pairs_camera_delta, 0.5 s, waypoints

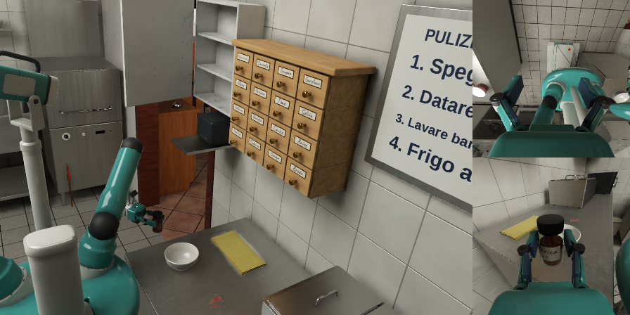R -334 266 1587, 90 27 -35, -43 34 -84, 46. L -996 -26 1368, -8 91 41, 84 -17 52, 96. Camera 1943, 8 -91 -41

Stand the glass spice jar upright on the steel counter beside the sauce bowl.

R: position x=-8 y=+61 z=-13 rotation rx=-1.1 ry=+10.8 rz=+3.9 grip=-9 | L: position x=+0 y=+0 z=+0
